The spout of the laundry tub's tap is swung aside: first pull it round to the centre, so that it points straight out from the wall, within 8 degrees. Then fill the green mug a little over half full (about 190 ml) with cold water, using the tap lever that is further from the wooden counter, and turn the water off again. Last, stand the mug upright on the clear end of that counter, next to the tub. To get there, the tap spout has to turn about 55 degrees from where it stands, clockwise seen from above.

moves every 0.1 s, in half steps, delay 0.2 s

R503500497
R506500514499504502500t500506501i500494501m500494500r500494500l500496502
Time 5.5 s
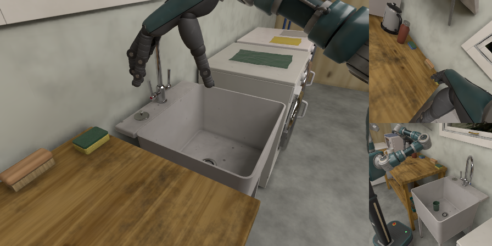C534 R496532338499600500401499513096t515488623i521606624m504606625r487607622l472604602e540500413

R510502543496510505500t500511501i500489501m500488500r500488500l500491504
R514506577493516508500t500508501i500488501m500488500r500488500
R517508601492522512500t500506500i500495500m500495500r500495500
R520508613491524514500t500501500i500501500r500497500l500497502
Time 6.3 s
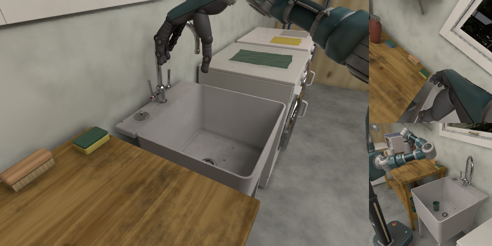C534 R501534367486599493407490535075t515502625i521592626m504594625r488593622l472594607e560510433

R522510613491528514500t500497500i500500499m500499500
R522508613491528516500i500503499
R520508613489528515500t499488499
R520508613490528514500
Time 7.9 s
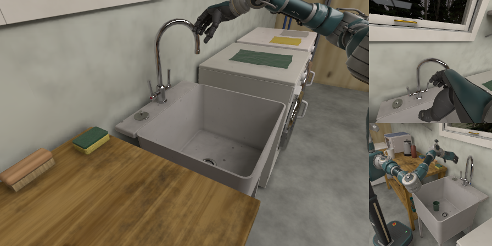C534 R516543462441580493466483593075t515502625i521592625m504591625r488593622l473590609e630537438

R512506571495516509500
R508504542498510506500
hold
hold
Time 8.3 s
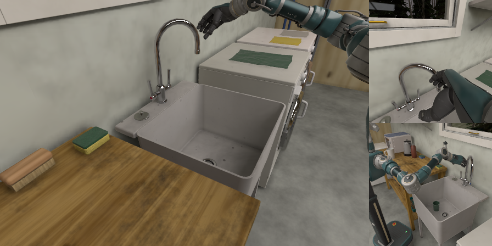C534 R518544481434575497480486597075t515502625i521592625m504591625r488593622l473590609e631538437

hold
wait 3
R500496494
hold
hold
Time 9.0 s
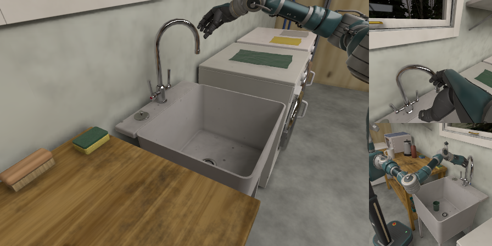C534 R519544482433575498481486597075t515502625i521592625m504591625r488593622l473590609e631538437

hold
R509502517497508503500t500502500i500497500m500497500r500497500l499497500
R519504539494514506500t500508500i500491500m500491500r500491500l499496500
R528508565489520507500t500511500i500489500m500490500r500489500l499497500
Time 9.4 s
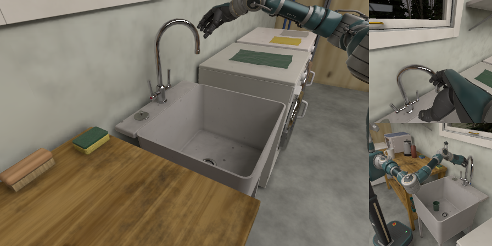C534 R518544481433575498481486597075t515502625i521592625m504591625r488593622l473590609e631538437

R528512578487522509500t500506500i500497500m500499500r500494500l499500499e493506502
R513516581488514507500t500499500i500499500m500499500r500499500l499505498
R494522575488506505500t500502500i500498500m500497500r500499500l499504498
R475528553489498501500t501509500i500494500r500498500l499500498
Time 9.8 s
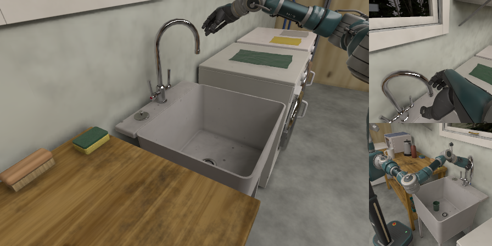C534 R523546494430571502495492600057t515511625i521582626m504583625r488582622l473582611e631538437

R465530527494494498500t500501500i500498500m500498500l499505499
R460530509499494498500t500503500i500498500m500498500l500500498
R462534501t500502500i500497500m500497500r500497500l500501499
R467532498500500500500t500509500i500491500m500492500r500492500l500493499
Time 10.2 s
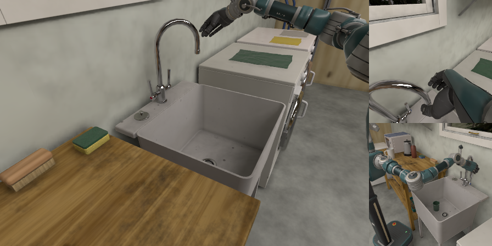C534 R519552506429570497495499600050t515515625i521579626m504581625r488581622l473584610e624536440

R474526496t500511500i500488500m500488500r500488500l500490500
R485514495t500511500i500487500m500488500r500488500l500488500
Rt500511500i500489500m500487500r500488500l500488500
R501498496t500504500i500494500m500494500r500495500l500489500
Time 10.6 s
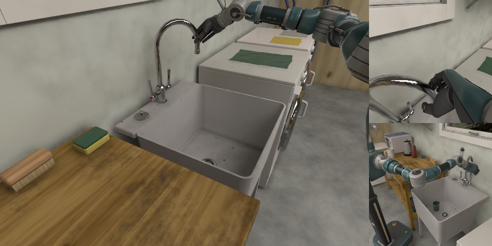C534 R512558506430571495493500600035t515521625i521571626m504573626r488573622l473579609e619534442

Rt500504500i500497500m500499500r500500499l500495500
Rt500502499i500498499m500498499r500498499l500494500
R501498496t500509497i500495498m500496498r500498499l500492500
Rt501516495i500491497m500493498r500498500
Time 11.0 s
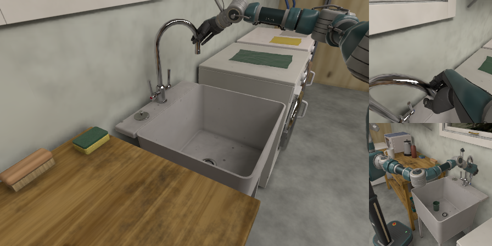C534 R511559506430571495493500600017t515530625i521561626m504563626r488565622l472565609e618534442

R504498493t502521492i499488496m500492497r500497499
R510498474500504500500t502519492m500492497r500497499
R518498455500510500500t501515494r501495499l500499500
R523496440500514500500t501511496i500497499e530516490
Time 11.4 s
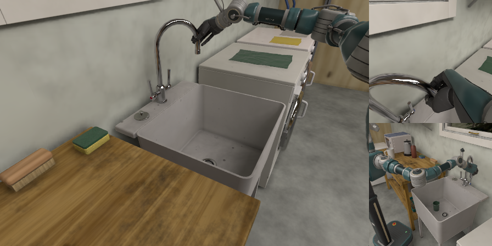C534 R511559506430571495493500600002t516539622i521552623m504561625r487565622l472557609e618534442

R522496434500516500500t500508497l500499500
R517496432500516500500t499506498i500499500m500495498r500498499
R513496431498516499500t498502500i500501501m500496499
R509496430498514499500t498500500i500502501m500497499r500499500
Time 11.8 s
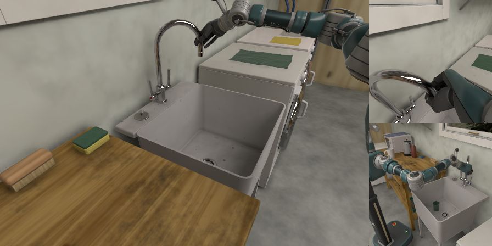C534 R513559495429571502502499600001t517540622i520552623m504560625r488565622l472556609e624536440

R503498430498514499500t498499500i500502501m501497499r500499500
R496498430500516500500t498498500i500502501m501497499
R491498428500516500500i500502500
R484500428498514499500t498499500m500497499e470496510
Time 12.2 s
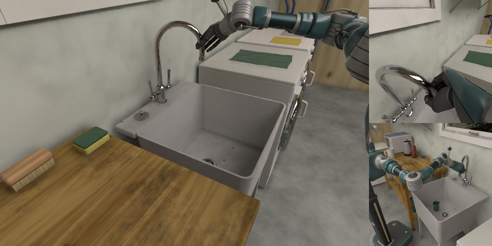C534 R514559482430571509512499599006t516536623i521554624m504561626r487564622l472556609e626536439

R479500431498514499500t499499500i500501500e459494512
R479498439500512500500t499501500i500499500e455492511
R482500450501510498500t500505499i500497499m500495498
R488500469t500507499i500496499
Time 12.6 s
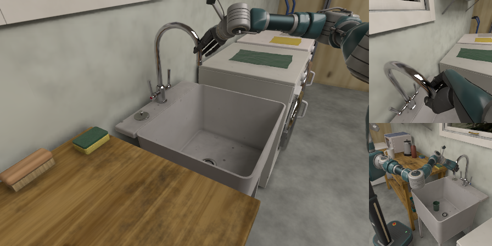C534 R511559469431570517524500597011t515534624i521557625m504563627r487564621l472556609e620535441

Rt500505499
R504498493498500499500t499503499i500497499
R504498495t499501499i500498499m500495498
Ri500499500m500497499
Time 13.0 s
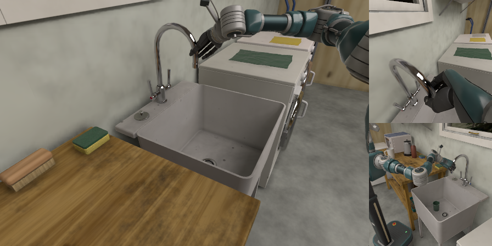C534 R508559463432570520528499596010t515535624i521557625m504563627r487564621l472556609e614533443

Rt500501500m500499500
Rt500500501i500501500m500501500r500501500l500501500
Rt500499500r500502500l500502500
R501500496t500498500i500501500m500501500r500503500l500503500
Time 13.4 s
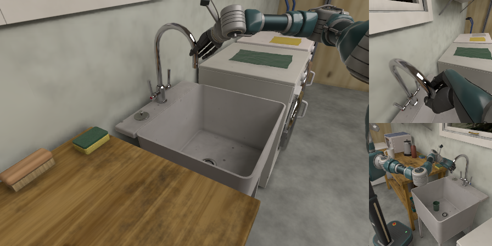C534 R508559463432570520528500596012t515534624i521558625m504564627r487564621l472556609e614533443

Rt500497500i500502500m500502500r500503500l500503500
Rt500494500i500507500m500505499r500506500l500507500
Rt500491500i500513499m500508498r500509500l500511500
Ri500510500m500505498r500506500l501511500
Rm500502499r500502500l500509500
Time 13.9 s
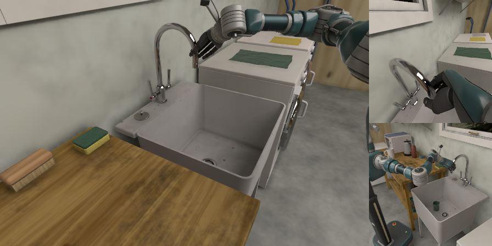C534 R508559462432571520528500596019t515530624i521562625m504567627r487568621l472561609e614533443

Rr500498500
Rt500499500m500499500
hold
hold
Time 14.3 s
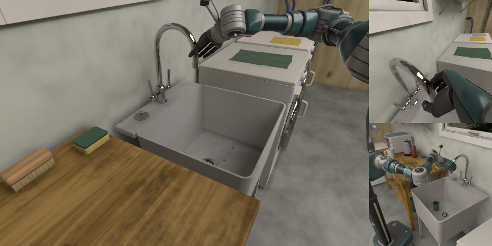C534 R508559463432571520528500596034t515523624i521572625m504572625r487573621l472573609e614533443

R521512492504502495500t500494500i500505500m500506500r500505500l500506500
R540526485505504489500t500488500i500511500m500511500r500511500l500512500
R557544478507502485500t500484500i500515500m500516500r500515500l500516499
R562556475503498484500t500482500i500517500m500517500r500517500l500515497
R554566473496490484500t500482500i500517500m500517500r500515500l500513496
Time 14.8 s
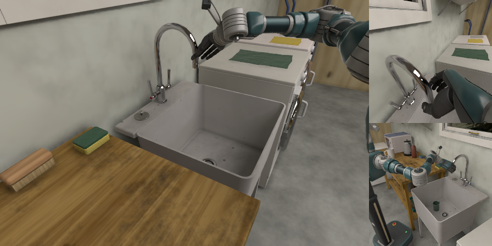C534 R512562461435573522529497596044t515517624i521577625m504577625r487577621l472580610e616534442

R538570470488482484500t500483499i500516499m500517500r500514500l500513494
R518570462484478485500t500488499i500511499m500513500r500513500
R500570452484474485500i500506499r500509500l500505497e509504497
R487570440489474482500e479498506
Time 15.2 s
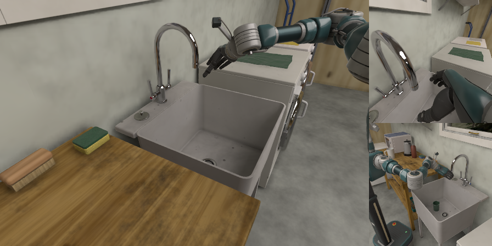C534 R523575456442580516523496597090t515494624i521600625m504599626r487598622l472599605e625535440

R479566431496476480500t500499500e456494514
R475564423500478479500
R474562421503478478500
R476560422505480478500
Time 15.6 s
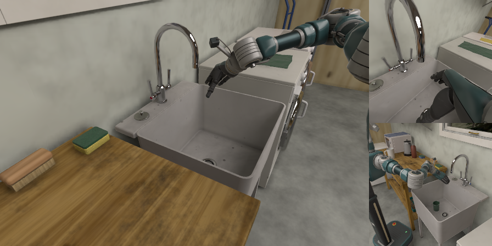C534 R522590444452588500505503600096t515488623i521606624m504606626r487607622l472602604e622534441

R479554427504480480500
R483542438505484485500
R489530455504490489500
R495514475502494494500
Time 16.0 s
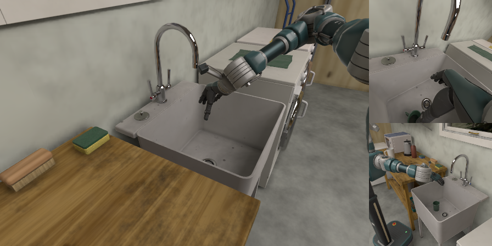C534 R517603428466594496490501600096t515488623i521606624m504606626r487607622l472602604e604533444

R500504492
hold
hold
hold
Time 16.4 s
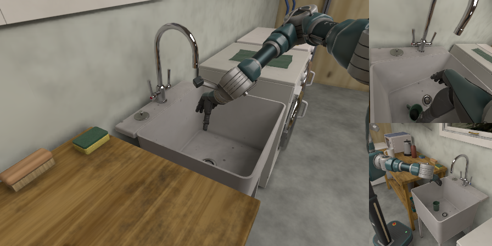C534 R516607422471596496485499599096t515488623i521606624m504606626r487607622l472602604e596533444

R501504498
R501514498e500514500
R501528496e502528501
R501538498e502540501
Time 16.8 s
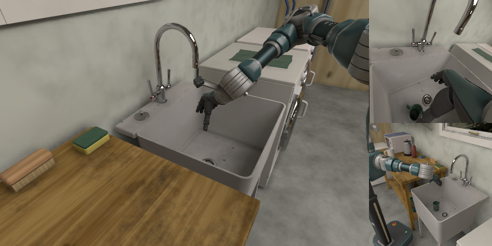C534 R516608422471596496485500599096t515488623i521606624m504606626r487607622l472602604e596533444

R502546499e500542500
R502548499e500544500
R502548499e500546500
R501546498e502548501
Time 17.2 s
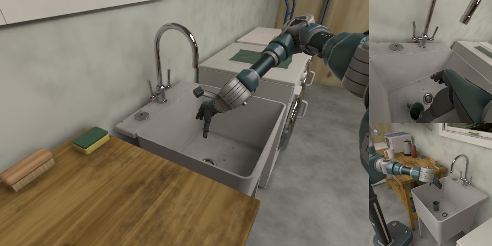C534 R516617422471596496485500599096t515488623i521606624m504606626r487607622l472602604e595540444

R501548498e502550501
R503546497e502550501
R501544498e504548501
R501546498e502548501
